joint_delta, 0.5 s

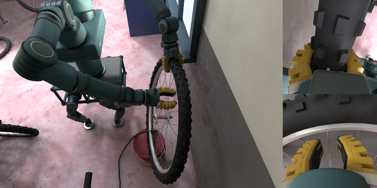R joints 86 58 42 108 -66 -36 -5, 522 -503 763, 97 3 -24, -2 -98 -22, 29. L joints -30 81 17 61 -26 35 -30, 550 -327 769, 7 -42 -91, -99 -15 -1, 35. Torso joints 20. Camera 432 -958 1388, -5 62 -78, 99 -4 -9

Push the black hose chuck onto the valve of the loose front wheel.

R456528501447524527492493 L500499500502498498498491
